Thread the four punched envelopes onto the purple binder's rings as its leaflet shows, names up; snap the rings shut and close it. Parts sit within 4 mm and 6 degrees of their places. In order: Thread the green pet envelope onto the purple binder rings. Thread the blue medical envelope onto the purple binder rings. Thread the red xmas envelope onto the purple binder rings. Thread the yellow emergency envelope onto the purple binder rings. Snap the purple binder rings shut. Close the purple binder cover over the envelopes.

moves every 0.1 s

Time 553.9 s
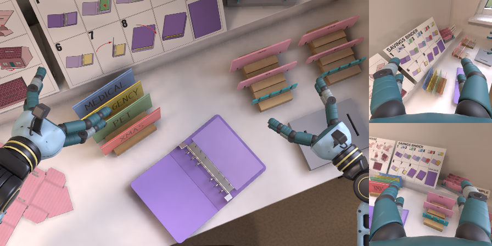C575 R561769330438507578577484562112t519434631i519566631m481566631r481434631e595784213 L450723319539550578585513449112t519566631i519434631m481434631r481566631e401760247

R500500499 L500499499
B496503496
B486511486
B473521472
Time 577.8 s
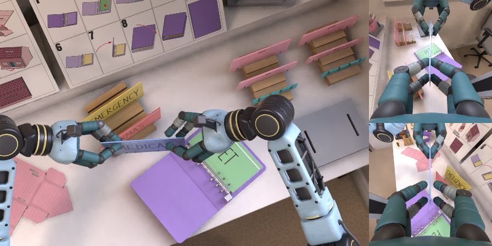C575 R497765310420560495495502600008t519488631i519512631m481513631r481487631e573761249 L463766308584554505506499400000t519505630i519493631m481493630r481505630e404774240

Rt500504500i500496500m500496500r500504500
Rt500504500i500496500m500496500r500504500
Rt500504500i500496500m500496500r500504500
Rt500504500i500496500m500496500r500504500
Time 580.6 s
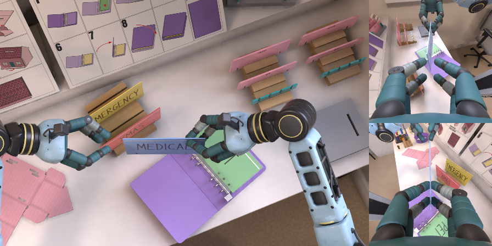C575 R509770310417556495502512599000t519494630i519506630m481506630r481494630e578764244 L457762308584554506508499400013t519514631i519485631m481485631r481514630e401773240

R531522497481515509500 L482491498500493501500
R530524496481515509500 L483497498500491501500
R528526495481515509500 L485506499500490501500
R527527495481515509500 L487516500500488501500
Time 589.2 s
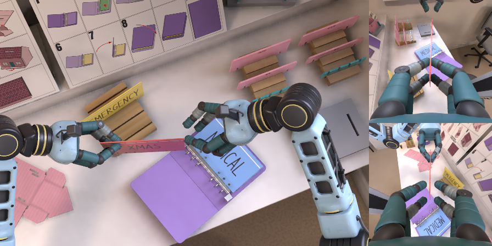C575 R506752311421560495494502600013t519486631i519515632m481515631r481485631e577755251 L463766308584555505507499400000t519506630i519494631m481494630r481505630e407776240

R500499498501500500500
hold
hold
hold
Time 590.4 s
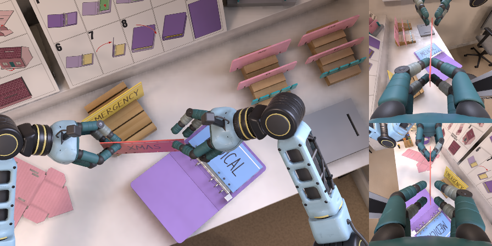C575 R500760309420560496496502600013t519486631i519515632m481515631r481485631e575759249 L463766308584555505506499400000t519506630i519494631m481494630r481505630e407776240

R488518498
R492513498
R496507498
hold
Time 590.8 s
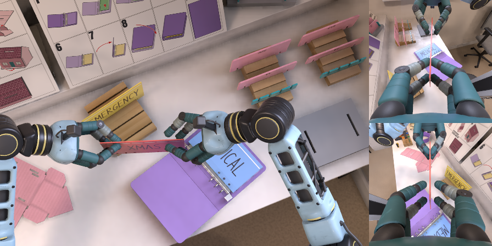C575 R497765309420560496497502600013t519486631i519515632m481515631r481485631e574761249 L463766308584555505506499400000t519506630i519494631m481494630r481505630e407776240

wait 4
R502499498
hold
hold
hold
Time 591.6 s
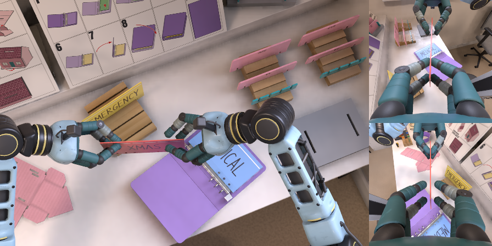C575 R497765309420560496497502600013t519486631i519515632m481515631r481485631e574761248 L463766308584555505506499400000t519506630i519494631m481494630r481505630e407776240

hold
Rt500505500i500494499m500496500r500504500 Lt500479488r500468475
hold
Rt500505500m500496500
Rt500505500i500495500m500496500r500504500
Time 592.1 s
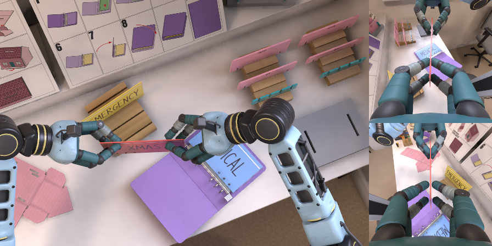C575 R497765309420560496497502600004t519490631i519510631m481512631r481489631e574761248 L463766308584555505506499400000t519506630i519494631m481494630r481505630e407776240

Rt500505500m500496500r500504500
Rt500505500i500496500m500496500
Rt500500499i500501500m500495500r500504501
Rm500501500r500504501
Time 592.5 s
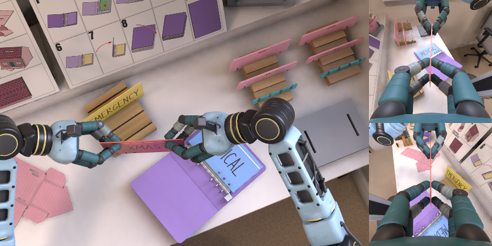C575 R497765309420560496497502600000t519492631i519509631m481508632r481492631e574761248 L463766308584555505506499400000t519506630i519494631m481494630r481505630e407776240

Rt500503499i500498499m500498499r500501500
Rt500513495i500484492m500485492r500513492
Rt500520490i500471483m500472483r500525483
Rt500525484i500464475m500465475r500532475
Rr500531477
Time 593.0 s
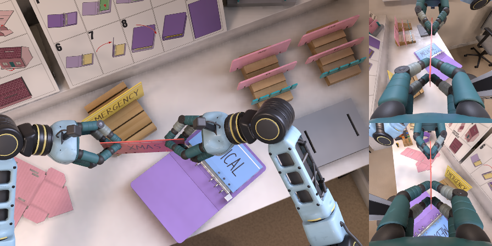C575 R497765309420560496496502600000t519495630i519507630m481507630r481495630e574761248 L463766308584555505506499400000t519506630i519494631m481494630r481506630e407776240

Ri500466476 Lt500489495i500519490m500518490r500482490
Rt500523485m500467476r500530478 Lt500501500i500501500m500499500r500499500
Lt500502500i500498500m500498500r500502500
Lt500504500i500496500m500496500r500504500
Lt500506500i500493499m500494500r500506500
Lt500507500i500492499m500494500r500507500
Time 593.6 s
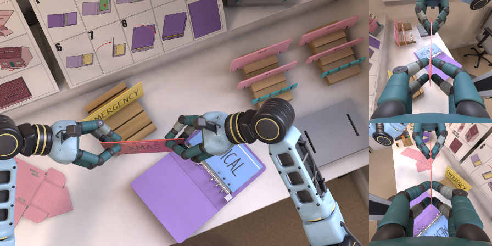C575 R497765309420560496497502600000t519495630i519507630m481507630r481495630e574761248 L463766308584555505506499400004t519510630i519490631m481490631r481510631e407776240

Lt500504500i500495499r500505500
Li500498500
R506501499 L498497498
R516504499 L493493498t500500501
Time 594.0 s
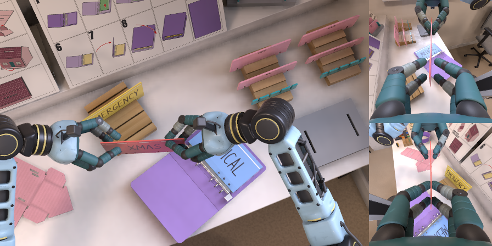C575 R497765309420560496497502600000t519495630i519507630m481507630r481495630e574761248 L463766308584555505506499400013t519514630i519485631m481485631r481514631e407776240

R526508499498502501500 L487489498
R534513499493505503500 L484487498500499500500e484490500
R537517498488509505500e520509483 L481486499500498500500e480488498
R537519498484512507500 L479486499500496500500
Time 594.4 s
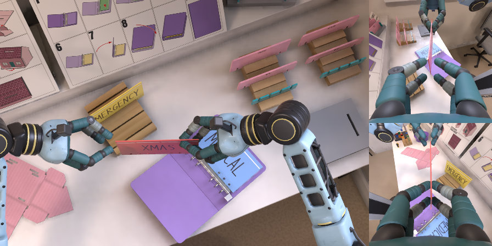C575 R506768309419558496500507600000t519495630i519507630m481507630r481495630e579763245 L458763308584555506507499400013t519514631i519485631m481485631r481515631e403774240

R534521497482514509500 L477489501500494500500
R532522497481514509500 L477495503500492501500
R530524497481515510500t500524485i500466475r500529479 L477502506500490501500
R528526497481515509500 L478509510500488501500
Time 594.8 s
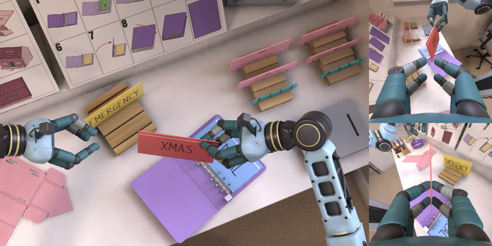C575 R516775309413549498513527595000t519495630i519507630m481507630r481495630e584767238 L451761309583555512514499401013t519514631i519485631m481485631r481515631e399772238

R527528496481515509500 L479516512500487501500
R526529495480515509500 L481522514500487501500
R526530494480515510500 L483527515500488501500
R526530493480515510500 L483530517500488501500
